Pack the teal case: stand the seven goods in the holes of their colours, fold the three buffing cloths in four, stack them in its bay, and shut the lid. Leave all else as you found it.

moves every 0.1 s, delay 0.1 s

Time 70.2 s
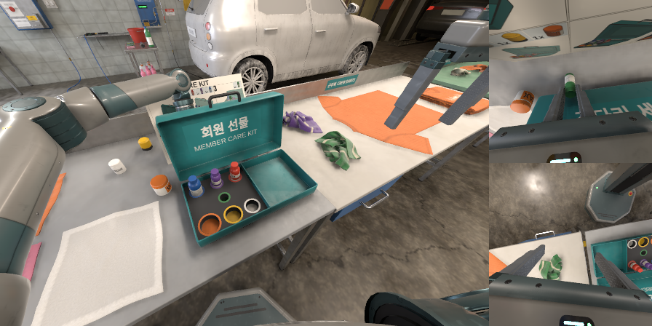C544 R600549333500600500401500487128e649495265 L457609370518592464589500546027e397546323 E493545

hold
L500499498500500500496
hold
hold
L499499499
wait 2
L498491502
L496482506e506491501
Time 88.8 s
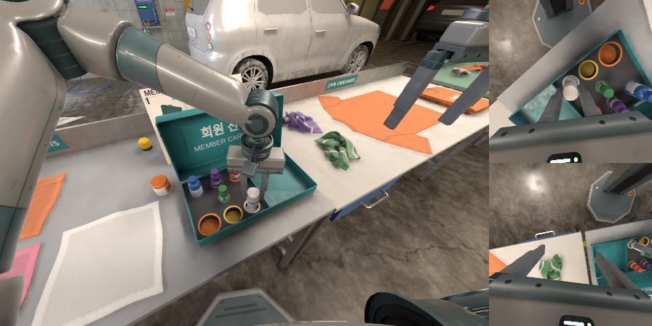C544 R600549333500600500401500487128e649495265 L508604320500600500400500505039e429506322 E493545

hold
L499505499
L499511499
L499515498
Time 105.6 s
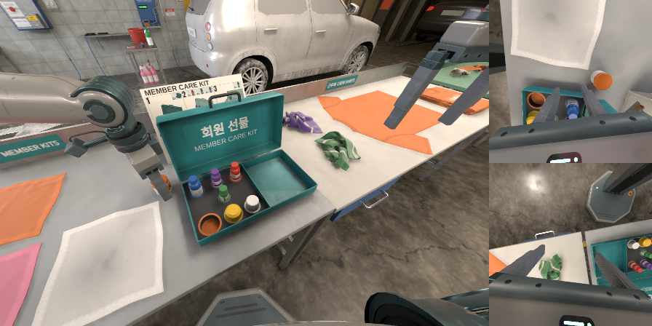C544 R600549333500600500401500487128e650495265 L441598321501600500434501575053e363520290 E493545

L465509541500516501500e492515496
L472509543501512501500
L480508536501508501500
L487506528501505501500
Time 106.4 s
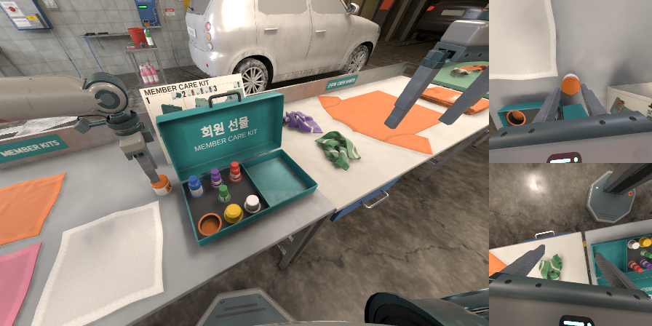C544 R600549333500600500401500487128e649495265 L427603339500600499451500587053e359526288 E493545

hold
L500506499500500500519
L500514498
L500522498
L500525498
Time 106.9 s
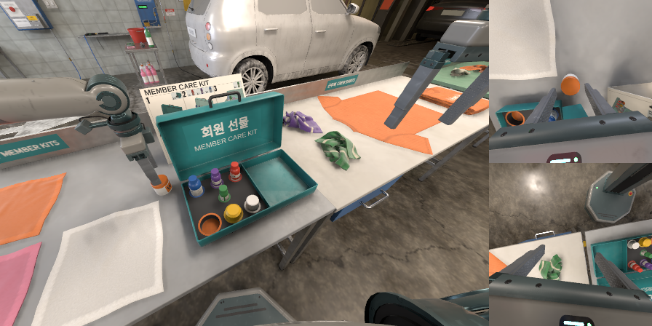C544 R600549333500600500401500487128e649495265 L427604340500600500451500587072e359527289 E493545

L500524498
L500520499
L500513499
hold
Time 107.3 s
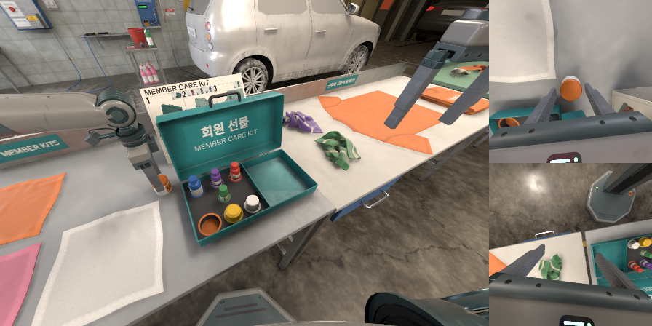C544 R600549333500600500401500487128e649495265 L427612339500600499451500587072e359532290 E493545

hold
hold
hold
L500499499500500500496
hold
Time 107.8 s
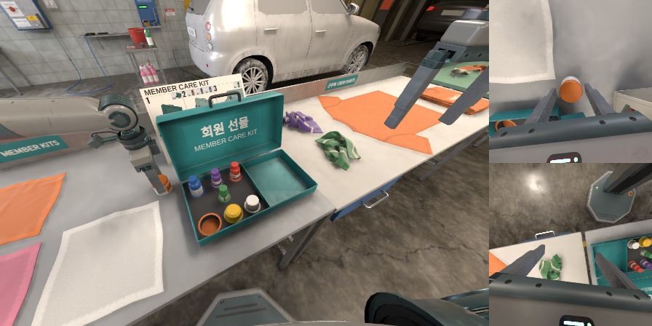C544 R600549333500600500401500487128e649495265 L427614339500600500451500587072e359533290 E493545

L500499499500500500496
L500500499501500500496
L499500499501500500496e501496500
L499500499500500500496e500497500
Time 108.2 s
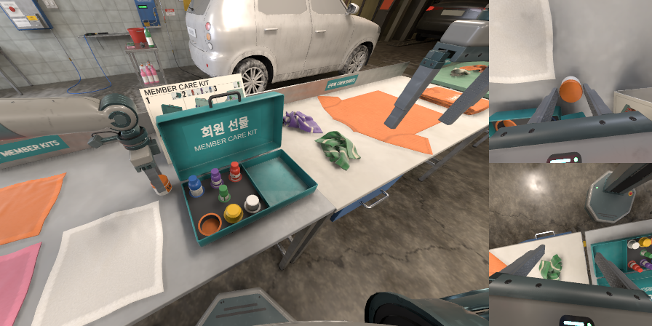C544 R600549333500600500401500487128e649495265 L427614339500600500451500587064e359533290 E493545

L499499499500500500496
L500499499500500499496
L500499499500500500496
L500499499500500500496
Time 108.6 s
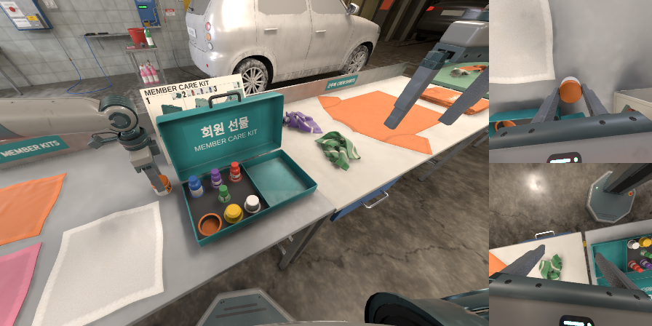C544 R600549333500600500401500487128e649495265 L427614339500600500451500587056e359532290 E493545

hold
L500499499500500500496
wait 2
L500491498500500500505
L501481497
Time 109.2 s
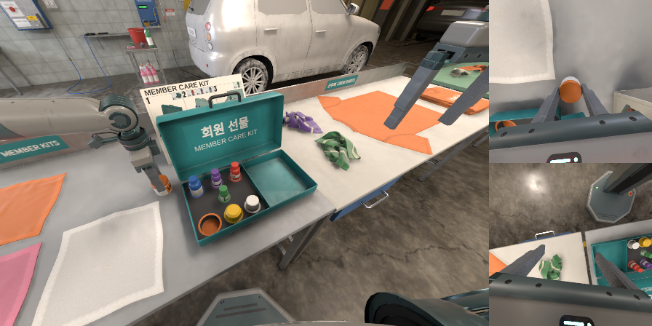C544 R600549333500600500401500487128e649495265 L427614339500600500451500587055e359532290 E493545

L502467494
L505459489500499500500
L512462475500495500500
L519470460500491500500e500480492
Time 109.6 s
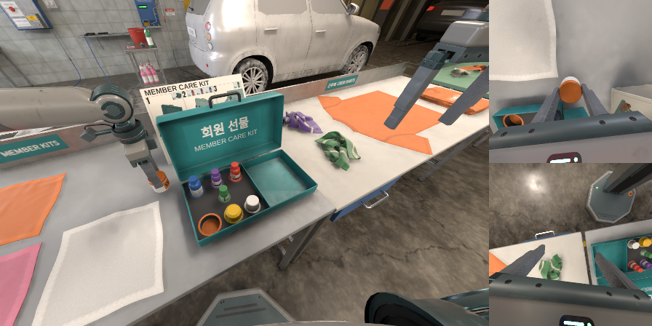C544 R600549333500600500401500487128e650495265 L428604337500600500451500587055e359527288 E493545

L525481449500487500500e502480494
L529487446500485500500e505481498
L535492454499482499500e515482509
L540496464499480499500e522482518
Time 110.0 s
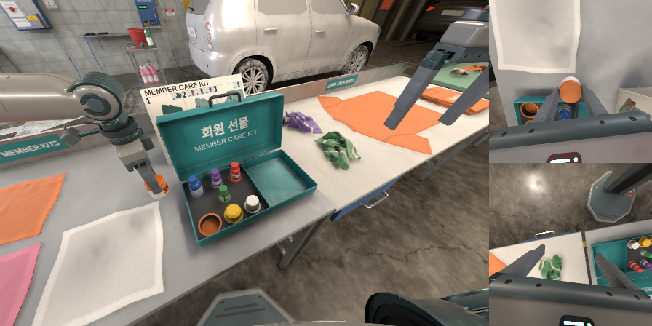C544 R600549333500600500401500487128e649495265 L436598322499600501439499579055e361520287 E493545

L543498473499478499500
L545499478500477500500
L545499480500477500500
L545499480500477499500
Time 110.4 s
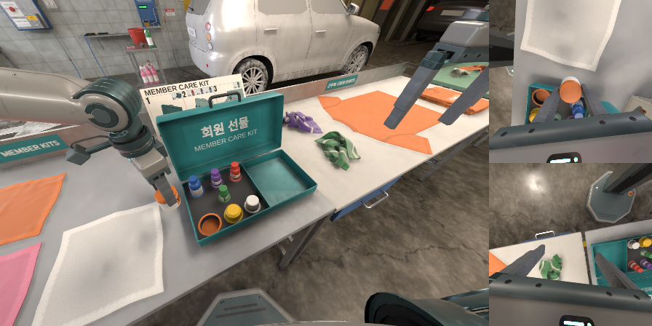C544 R600549333500600500401500487128e649495265 L451597313499600500421499561055e371513296 E493545

L545499481500478499500
L544500481500478499500e545480525
L542505483499480499500e547484525
L538511485499483499500
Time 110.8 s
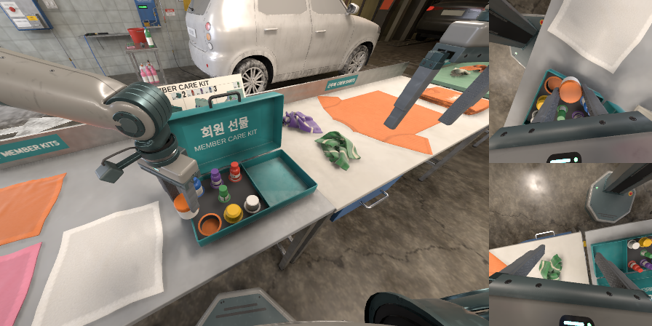C544 R600549333500600500401500487128e649495265 L464597308499600500409499542055e382508303 E493545

L529514489499488499500
L520514493500493499500
L511509497
L504505498
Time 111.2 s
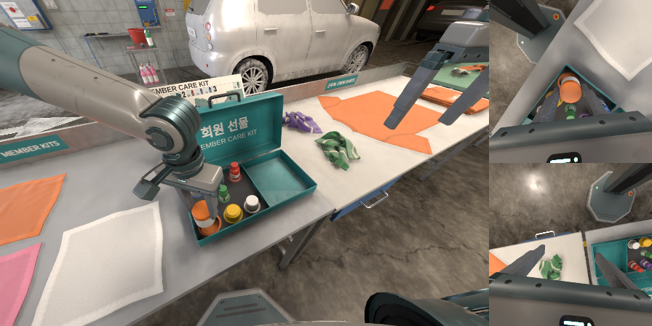C544 R600549333500600500401500487128e649495265 L475601305500600500404500527055e395506310 E493545

hold
hold
hold
L500505499
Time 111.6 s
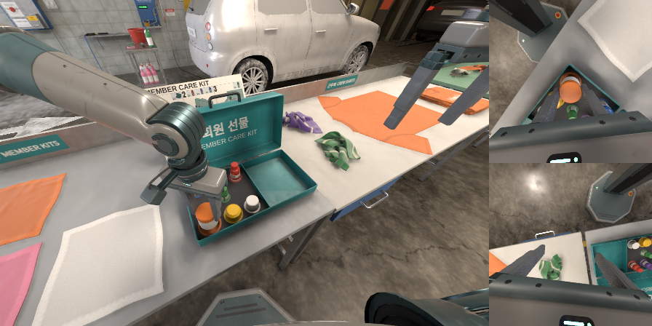C544 R600549333500600500401500487128e649495265 L476603305500600500403500526055e396507312 E493545

L500511499
L499514498
L499514498
L499512498
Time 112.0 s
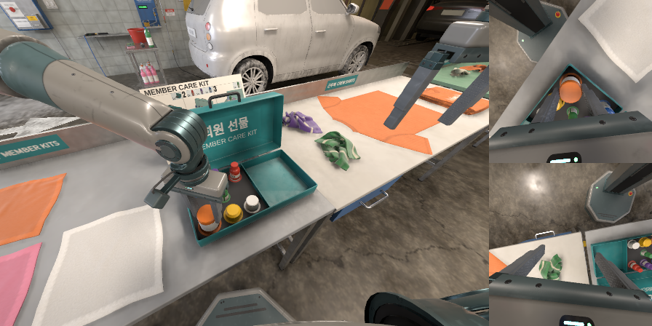C544 R600549333500600500401500487128e649495265 L476606305500600500403500526055e397509313 E493545

L499511499
L499510499
L499510499
L499510499
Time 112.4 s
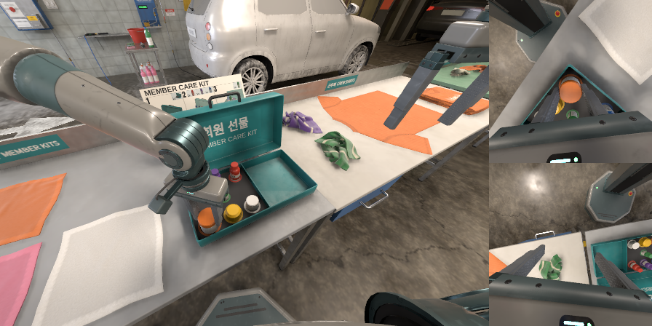C544 R600549333500600500401500487128e649495265 L476610305500600500403500526055e397512315 E493545

L500509499
L500506499
hold
hold
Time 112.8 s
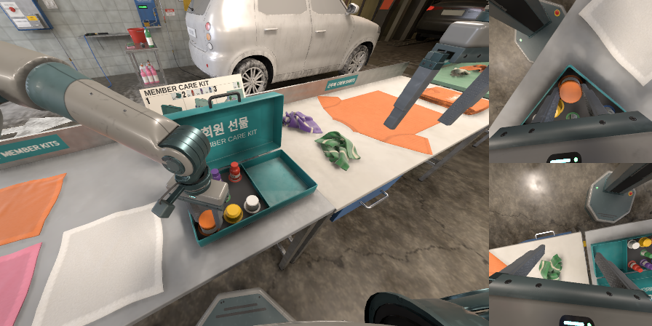C544 R600549333500600500401500487128e649495265 L476613304500600500404500526055e398514316 E493545

hold
L499500499500499500510
L499500499500499500507
hold
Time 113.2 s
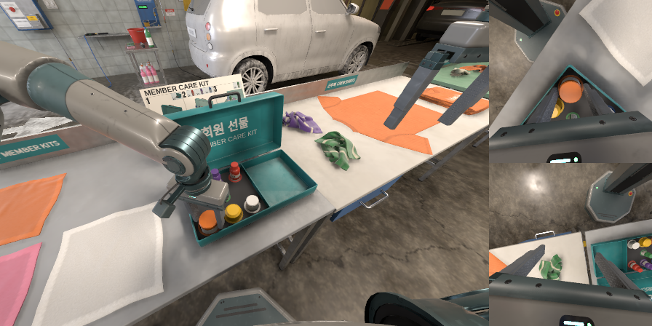C544 R600549333500600500401500487128e649495265 L476614305500600500403500526065e398514316 E493545

hold
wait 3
L500492499
L500483499
L499471500
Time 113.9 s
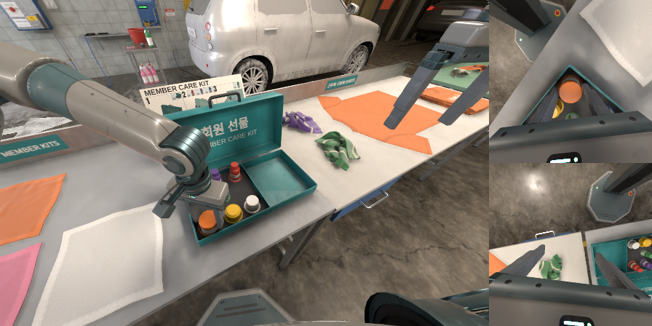C544 R600549333500600500401500487128e649495265 L476613304500600500403500525062e398513316 E493545

L499463500
L499458500e493472482
L499458500
L499465500
